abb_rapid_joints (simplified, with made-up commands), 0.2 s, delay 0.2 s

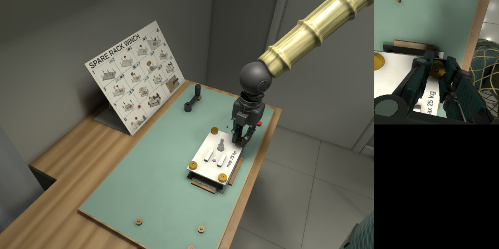R joints 144 27 35 127 -56 -50 145, 570 -120 90, -1 0 -100, -99 -13 1, 20. Torso joints 521. Camera 308 439 701, 49 -54 -69, -73 -69 2
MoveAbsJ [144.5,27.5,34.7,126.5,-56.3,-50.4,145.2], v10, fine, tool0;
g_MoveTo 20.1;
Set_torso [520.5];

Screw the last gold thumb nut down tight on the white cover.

MoveAbsJ [144.5,27.5,34.7,126.4,-56.2,-50.5,145.1], v10, fine, tool0;
g_MoveTo 30.3;
